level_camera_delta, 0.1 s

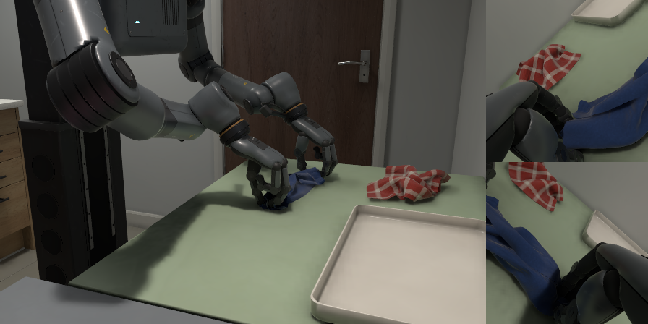R 52 315 887, 4 100 -1, 94 -4 -34, 11, tips 17 30 124, 24 58 125, 6 58 124, -13 40 67. L 174 316 1079, 0 100 -1, -87 0 49, 28, tips 16 -21 124, 25 -68 125, 6 -64 125, -13 -40 67. Base. Camera 333, 0 26 97, 100 0 0

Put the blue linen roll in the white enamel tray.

R501504498500500501489t500506499i499494499m500495500r500500500 L498504502501500500489t500494500i499507500m500505500r500500500 B500500500
